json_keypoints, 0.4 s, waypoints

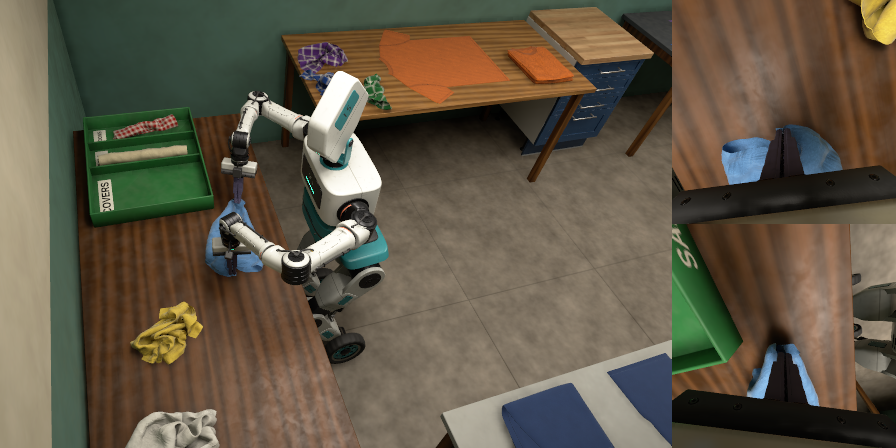R 372 -183 64, 11 23 -97, -91 42 0, 1. L 462 117 19, 1 0 -100, 98 -18 1, 2. Base. Camera 686 1254 1606, -31 -59 -74, -93 34 12
{"right": {"points": [358.5, -210.2, 180.0, 381.4, -187.1, 64.0, 362.2, -178.1, 63.9]}, "left": {"points": [461.2, 116.6, 138.7, 473.0, 115.1, 18.8, 451.4, 118.9, 18.7]}, "base": [0.0, 0.0, 0.000]}

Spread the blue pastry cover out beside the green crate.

{"right": {"points": [358.1, -194.7, 209.5, 387.2, -182.2, 93.3, 369.8, -172.4, 91.7]}, "left": {"points": [452.1, 118.2, 177.8, 470.5, 116.6, 58.8, 450.8, 119.6, 57.4]}}
